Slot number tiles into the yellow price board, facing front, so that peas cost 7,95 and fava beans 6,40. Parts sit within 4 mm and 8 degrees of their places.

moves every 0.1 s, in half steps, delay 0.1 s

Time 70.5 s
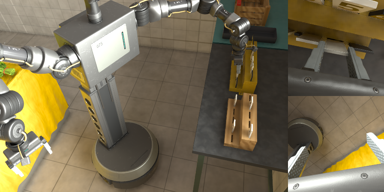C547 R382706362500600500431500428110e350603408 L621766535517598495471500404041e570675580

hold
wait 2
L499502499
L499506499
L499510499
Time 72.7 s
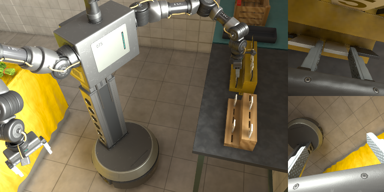C547 R382706362500600500431500428110e350603408 L621772534517598495471500404048e571679578

L500448500
L500432503
L502422507500500500540
L503414514501500501540
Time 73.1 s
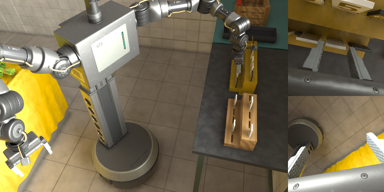C547 R382706362500600500431500428110e350603408 L621762535518598495471500404045e570675580

L506408522501500501540e494456521
L509400531500502500540e492450520
L512394536500502500538e489434520
L510392539e488428516
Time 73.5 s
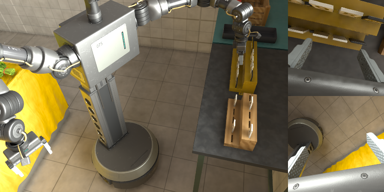C547 R382706362500600500431500428110e350603408 L622744539517598495470500404093e569667584

L508402535e488432510
L506424528e490452507
L506452520e493464502
L505478510e497484500
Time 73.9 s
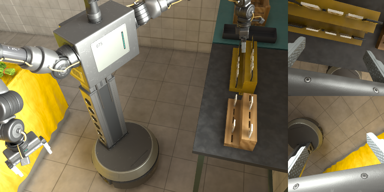C547 R382706362500600500431500428110e350603408 L624727546517598495470500404110e567655588

Le500494497
hold
hold
hold
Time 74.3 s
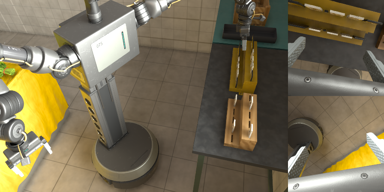C547 R382706362500600500431500428110e350603408 L625725546517598495470500404110e566653588

hold
hold
hold
hold
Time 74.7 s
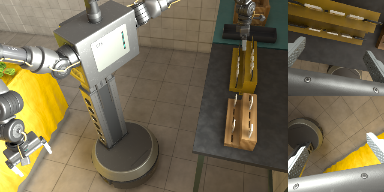C547 R382706362500600500431500428110e350603408 L624725546517598495470500404110e566653588

hold
hold
hold
hold
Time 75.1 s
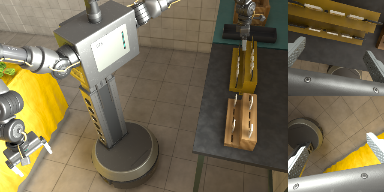C547 R382706362500600500431500428110e350603408 L625725546517598495470500404110e566653587

done
